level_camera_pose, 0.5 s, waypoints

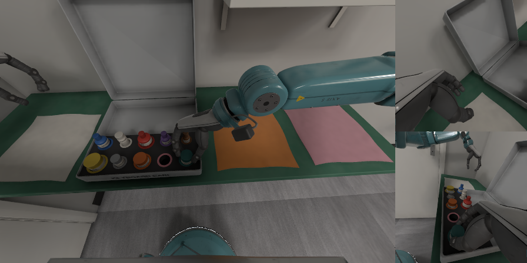R -30 313 154, -22 89 -40, -88 0 48, 28, tips 15 23 125, 21 65 126, 5 67 125. L -438 222 287, 21 98 -3, -15 0 -99, 43, tips 15 -18 124, 21 -76 126, 4 -76 126. Base. Camera 374, 0 81 59, 100 0 0
R493578289478589460412500548028t500500500i500500500m500500500 L390555322521598497485500401043t500500500i500500500m500500500 B500500500

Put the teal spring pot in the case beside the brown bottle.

R493578289478589460412500548042t500493500i500511500m500509500
